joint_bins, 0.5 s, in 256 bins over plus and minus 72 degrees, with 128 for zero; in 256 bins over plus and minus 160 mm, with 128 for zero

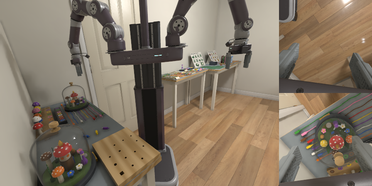R joints 115 30 29 89 -1 30 -47, -115 -560 1057, -2 -2 -100, 92 39 -2, 94. L joints 89 23 32 100 0 24 -89, 66 546 1057, 0 0 -100, 0 100 0, 94. Torso joints 884. Base. Camera 879 25 1199, -94 -10 -32, -8 99 -8

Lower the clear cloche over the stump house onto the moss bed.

139 121 130 135 128 126 116 255 128 128 128 128 128 128 128 255 128 128 128 128
